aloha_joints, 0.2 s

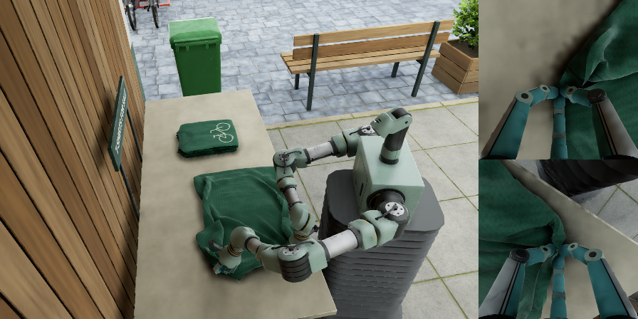R joints 81 -11 -104 99 -130 96 157, 318 145 821, 0 -1 -100, -26 96 -1, 4, tips 0 -12 145, 8 4 144, -7 5 143. L joints 91 34 -118 87 -130 59 -24, 640 233 825, 42 2 -91, 24 -97 9, 0, tips 0 11 145, 5 -4 143, -5 -1 142. Torso joints 354. Base. Camera 432 1025 2117, 10 -75 -65, -99 -10 -4
[1.587, 0.599, -2.060, 1.512, -2.274, 1.032, -0.418, 0.00, 0.000, 0.011, 0.145, 0.005, -0.004, 0.143, -0.005, -0.001, 0.142, 1.406, -0.189, -1.807, 1.722, -2.272, 1.681, 2.742, 0.03, 0.000, -0.012, 0.145, 0.008, 0.004, 0.144, -0.007, 0.005, 0.143, 0.354, 0.000, 0.000, 0.000]

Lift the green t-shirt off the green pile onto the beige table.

[1.591, 0.598, -2.059, 1.513, -2.272, 1.035, -0.420, 0.17, 0.000, 0.019, 0.147, 0.017, -0.009, 0.147, -0.017, -0.010, 0.147, 1.404, -0.187, -1.805, 1.723, -2.272, 1.679, 2.742, 0.17, 0.000, -0.020, 0.147, 0.018, 0.010, 0.146, -0.018, 0.011, 0.146, 0.354, 0.000, 0.000, 0.000]
